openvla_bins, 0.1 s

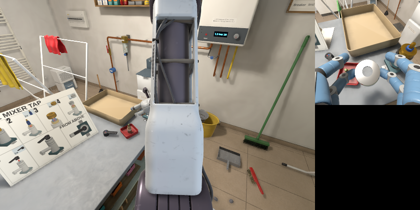R -100 21 830, -56 21 80, 71 -38 60, 71, tips 19 -43 146, 18 43 147, -18 30 145, -18 -30 146. Camera 643, 0 -82 -57

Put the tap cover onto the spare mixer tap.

133 110 139 128 127 126 143 128 128 128 128 128 128 128 128 128 128 128 128
